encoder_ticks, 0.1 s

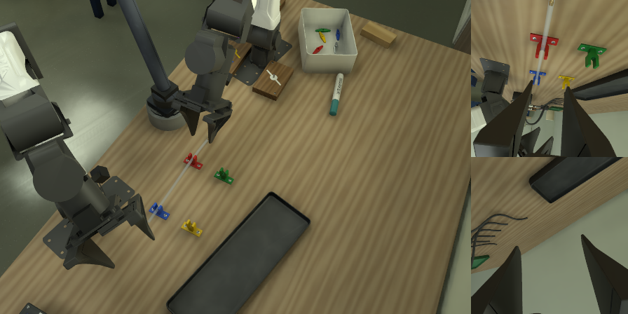R joints -18 -56 136 52 80 11, 243 -320 161, 75 -6 -66, 30 92 25, 75. L joints 75 -8 126 23 89 -3, 149 -38 92, 14 -62 -77, 98 21 2, 40. Camera 518 -417 827, -32 43 -84, 78 63 3
1844,1408,3597,2642,2961,2173,75,2902,1953,3477,2310,3059,2014,40

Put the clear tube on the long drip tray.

1844,1408,3597,2642,2961,2173,75,2935,1966,3467,2309,3059,2014,40
